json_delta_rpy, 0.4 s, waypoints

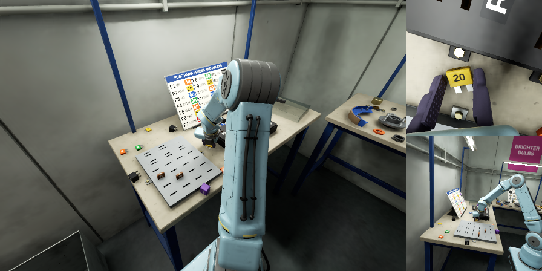R 466 -290 12, 12 -23 -97, -88 -48 0, 37. Base. Head -38 38. Camera 7 131 561, 61 -49 -62, -62 -78 0

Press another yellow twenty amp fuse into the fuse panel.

{"arm": {"position": {"x": 0.0, "y": 0.1, "z": 0.1}, "grip": 0.00}, "base": {"forward": 0.0, "left": 0.1, "turn_left": 0.0}}
